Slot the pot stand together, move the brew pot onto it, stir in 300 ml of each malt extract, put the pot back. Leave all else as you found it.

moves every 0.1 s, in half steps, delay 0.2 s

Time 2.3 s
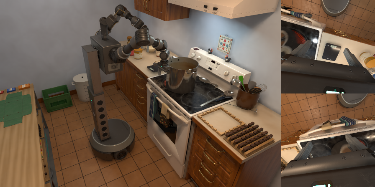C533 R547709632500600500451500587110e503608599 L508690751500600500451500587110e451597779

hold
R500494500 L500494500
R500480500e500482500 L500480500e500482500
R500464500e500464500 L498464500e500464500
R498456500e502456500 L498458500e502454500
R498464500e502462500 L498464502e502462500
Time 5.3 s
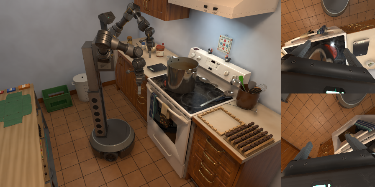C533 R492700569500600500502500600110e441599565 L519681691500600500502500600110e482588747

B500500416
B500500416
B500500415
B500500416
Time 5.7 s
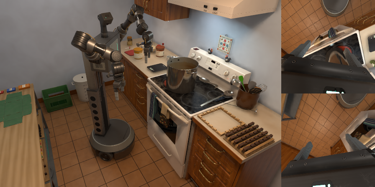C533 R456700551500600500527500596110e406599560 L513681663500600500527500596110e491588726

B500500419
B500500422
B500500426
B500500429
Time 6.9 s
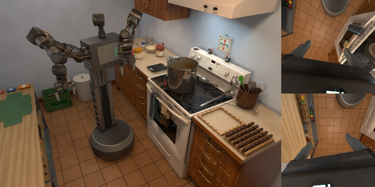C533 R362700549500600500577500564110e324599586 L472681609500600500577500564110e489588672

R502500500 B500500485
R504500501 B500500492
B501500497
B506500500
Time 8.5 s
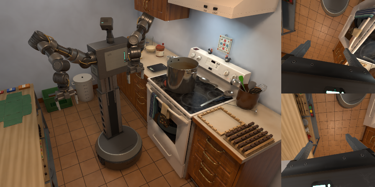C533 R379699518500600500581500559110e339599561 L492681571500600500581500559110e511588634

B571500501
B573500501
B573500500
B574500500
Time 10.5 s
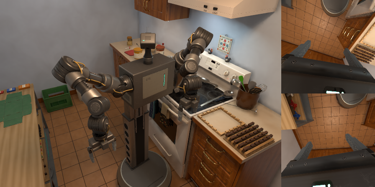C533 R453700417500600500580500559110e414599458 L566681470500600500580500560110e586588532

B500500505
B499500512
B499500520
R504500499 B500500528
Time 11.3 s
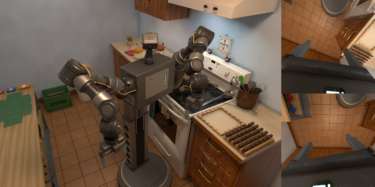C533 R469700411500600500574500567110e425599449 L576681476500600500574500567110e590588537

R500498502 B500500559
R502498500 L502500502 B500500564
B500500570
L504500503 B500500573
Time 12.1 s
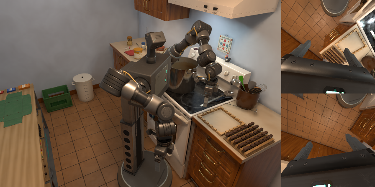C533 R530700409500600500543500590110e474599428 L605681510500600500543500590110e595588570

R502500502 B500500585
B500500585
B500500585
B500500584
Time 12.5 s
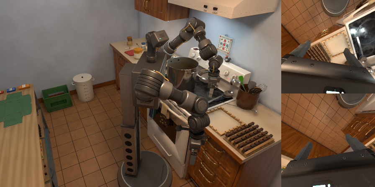C533 R569700421500600500519500598110e509599424 L616681536500600500519500598110e591588592

B500500582
B500500579
B500500577
B500500573
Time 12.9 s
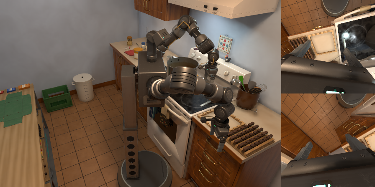C533 R599700438500600500498500600110e544599430 L620681561500600500498500600110e582588613

B500500568
R498498498 B500500564
B500500558
B500500553
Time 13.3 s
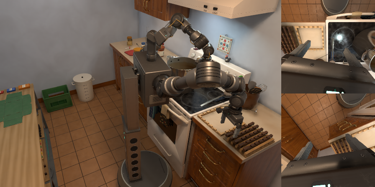C533 R627700465500600500473500596110e573599442 L617681589500600500473500596110e570588628

R498500500 B500500546
L500500498 B500500539
R498500498 B500500533
B500500526
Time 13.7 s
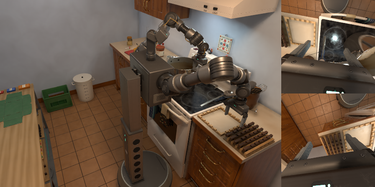C533 R641699484500600500459500591110e592599454 L612681606500600500459500591110e559588638

R498500498 B500500518
B500500511
R498500498 L500500498
hold
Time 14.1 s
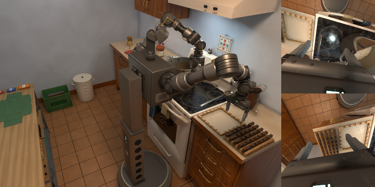C533 R646699494500600500453500588110e600599461 L609681613500600500453500588110e553588642

hold
hold
hold
hold
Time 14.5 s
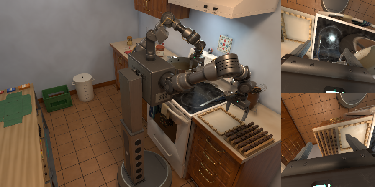C533 R646700494500600500452500588110e601599462 L609681613500600500452500588110e552588642

hold
R500500498
R501500492502504498500
R504502486504506499500
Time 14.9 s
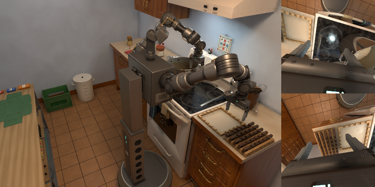C533 R646699494500600500453500588110e601599462 L609681613500600500452500588110e552588642

R505504481507508497500
R508506475507510495500
R509508471509514495500
R509512467513516496500
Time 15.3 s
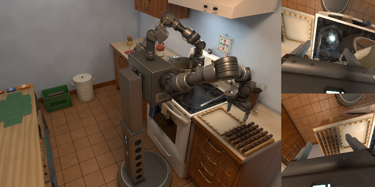C533 R647700491501600503456498590110e599601458 L609681613500600500452500588110e552588642

R509518467515516496500
R509524467515518496500e478550448
R509532467515518496500e480560446
R510540471517518497500e482570447
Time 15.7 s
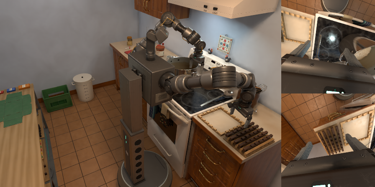C533 R649702485505599511465492593110e595607450 L609681613500600500452500588110e552588642

R509548479520518499500e485576451
R510556489520516501500e493584456
R512564500520514501500e500590464
R514568514520510501500e506592473
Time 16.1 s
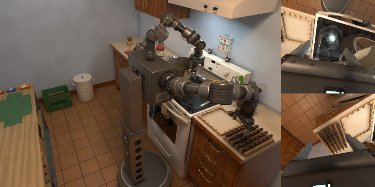C533 R651712479509597524479478595110e591621439 L609681613500600500452500588110e552588642

R516572529520508503500e515594482
R520572543517504505500e529596494
R523570558516500504500e540594506
R526566571514496502500e548588517
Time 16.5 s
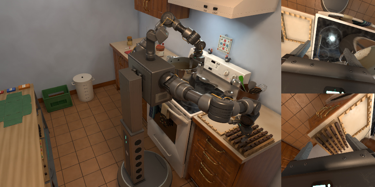C533 R654726482510592537486464592110e592640433 L609681613500600500452500588110e552588642

R528560581512494502500
R533548590510490502500
R532542594506488501500e567560549
R534530596502484498500e572538558
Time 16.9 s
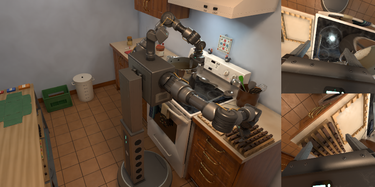C533 R660739497506588546484455588110e601658436 L609681613500600500452500588110e552588642

R534520594498482498500e569516563
R529512587492482497500e569506567
R523506574488482496500e563496566
R517500561484484498500e560484568
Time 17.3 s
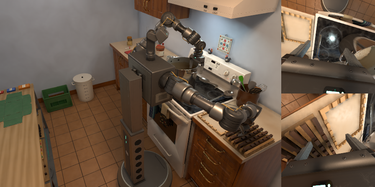C533 R667746516501588548473454585110e616667447 L609681613500600500452500588110e552588642

R513496545482484499500e553472565
R512492530478486499500e549464562
R510488514476488498500e536462554
R510482502474490498500e531458551
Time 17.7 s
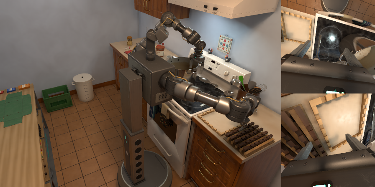C533 R671746528497593537463464586110e628664461 L609681613500600500452500588110e552588642

R511478492474492498500e525456550
R514476486474494498500e522452542
R515474480476496496500e515458535
R515472480479498495500e511460532
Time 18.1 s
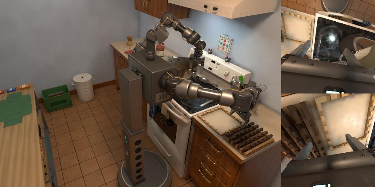C533 R673742528496598520457481588110e635656472 L609681613500600500452500588110e552588642

R513474480481498495500e508462528
R511476481484498496500e505468521
R510482485488500496500e503476517
R507488491492500499500
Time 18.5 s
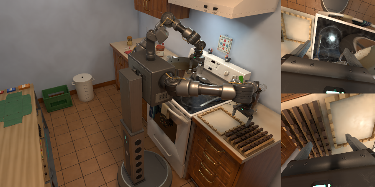C533 R676737524499600505454495589110e637647478 L609681613500600500452500588110e552588642

R503492494494500499500
R500496498
hold
hold
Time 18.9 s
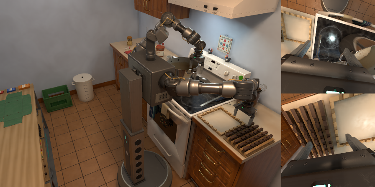C533 R678734522500600500454500589110e638644481 L609681613500600500452500588110e552588642

hold
hold
R500512500500500500484
R500526500500500500460
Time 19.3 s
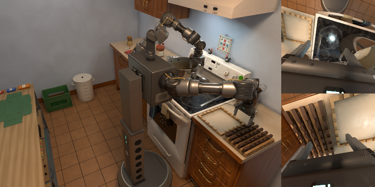C533 R678734522500600500454500589110e638644481 L609681613500600500452500588110e552588642

R500540498500500500460
R502548498500500500460
R502554498500500500460
R500552498500500500460
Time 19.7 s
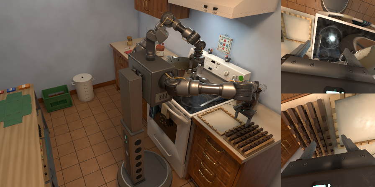C533 R678740522500600500454500589077e639646481 L609681613500600500452500588110e552588642

R500544498502500500460
R500532500502500500460
R500518500
R500506500500500498461
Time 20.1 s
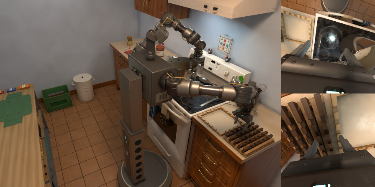C533 R678750521499600500454499589070e640652483 L609681613500600500452500588110e552588642

R500500500
hold
hold
hold
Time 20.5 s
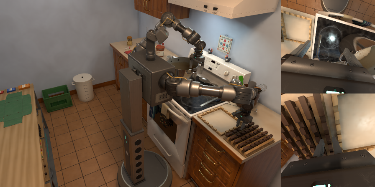C533 R678752521500600501454500589027e640654483 L609681613500600500452500588110e552588642

hold
R498514500498500502500
R498530498e506508513
R500538498
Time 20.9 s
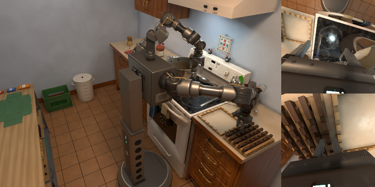C533 R678752521500600500454500589027e640654482 L609681613500600500452500588110e552588642

R502534500500500500473
R500522502
hold
R498502500
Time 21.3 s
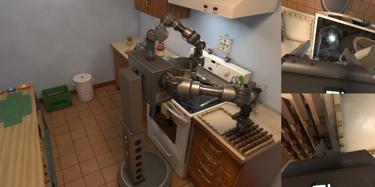C533 R678759521499600499454500589017e641656485 L609681613500600500452500588110e552588642

hold
hold
R500500500
R498486500
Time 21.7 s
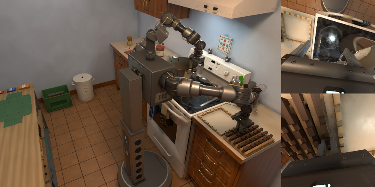C533 R678759521499600499454500589015e641657486 L609681613500600500452500588110e552588642

R495472505
R481468531
R460476563
R444488590
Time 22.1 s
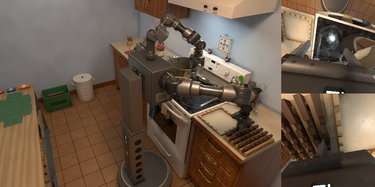C533 R678756522499600500455500589015e641656485 L609681613500600500452500588110e552588642

R435500605e516500555
R432506611e517502571
R430508611e516506577
R431508609e513508585
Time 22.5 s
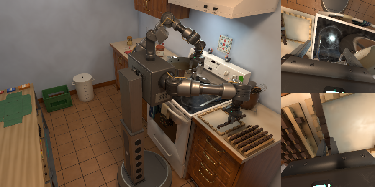C533 R666754541500600499454500589015e643655492 L609681613500600500452500588110e552588642

R431510607e511510589
R438512600
R446516587
R460520563
